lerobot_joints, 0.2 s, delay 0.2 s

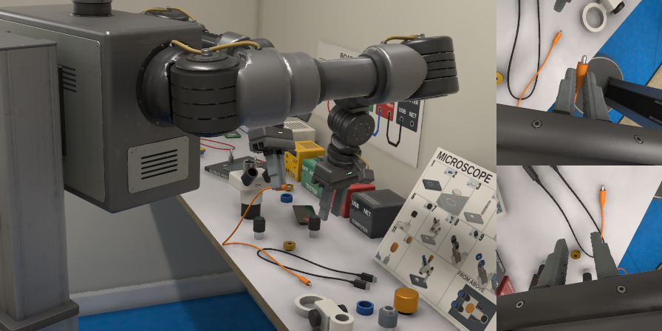R joints 95 24 -111 98 -59 3 -102, 536 -135 160, 3 19 -98, -100 7 -1, 29. L joints 90 12 -98 94 -57 14 95, 475 -39 211, -19 -45 -87, -96 -11 27, 11. Torso joints 773. Base. Camera -588 -993 716, 68 67 -31, 71 -70 3
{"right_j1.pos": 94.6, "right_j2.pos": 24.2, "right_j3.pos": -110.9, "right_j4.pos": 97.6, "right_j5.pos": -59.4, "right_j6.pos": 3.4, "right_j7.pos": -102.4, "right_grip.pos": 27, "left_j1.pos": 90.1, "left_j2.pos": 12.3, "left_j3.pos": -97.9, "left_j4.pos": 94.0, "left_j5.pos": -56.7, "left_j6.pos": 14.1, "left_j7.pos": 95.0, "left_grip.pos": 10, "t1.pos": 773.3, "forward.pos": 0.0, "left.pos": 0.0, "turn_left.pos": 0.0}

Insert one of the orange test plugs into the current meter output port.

{"right_j1.pos": 88.9, "right_j2.pos": 10.1, "right_j3.pos": -116.4, "right_j4.pos": 88.2, "right_j5.pos": -67.6, "right_j6.pos": -0.3, "right_j7.pos": -91.5, "right_grip.pos": 27, "left_j1.pos": 91.2, "left_j2.pos": 25.2, "left_j3.pos": -89.9, "left_j4.pos": 93.2, "left_j5.pos": -55.4, "left_j6.pos": 31.6, "left_j7.pos": 102.9, "left_grip.pos": 0, "t1.pos": 771.2, "forward.pos": 0.0, "left.pos": 0.0, "turn_left.pos": 0.0}
